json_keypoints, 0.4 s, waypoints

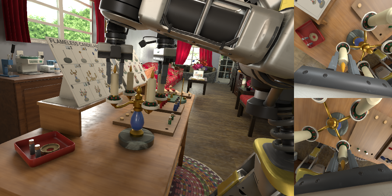R 372 -88 250, 0 0 -100, 62 -78 0, 27. L 499 53 249, 0 0 -100, -84 -54 0, 27. Base. Camera 186 566 340, 34 -91 -24, -93 -36 7
{"right": {"points": [371.3, -87.6, 370.3, 357.0, -69.6, 250.2, 386.2, -106.3, 250.4]}, "left": {"points": [498.9, 52.8, 369.4, 479.3, 40.6, 249.4, 518.8, 65.8, 249.5]}, "base": [0.0, 0.0, 0.000]}

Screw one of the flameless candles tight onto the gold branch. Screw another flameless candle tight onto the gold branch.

{"right": {"points": [371.5, -88.0, 370.2, 373.8, -78.3, 250.2, 369.5, -97.8, 250.2]}, "left": {"points": [498.7, 52.7, 369.3, 489.6, 56.2, 249.3, 508.5, 49.9, 249.3]}, "base": [0.1, 0.0, 0.000]}
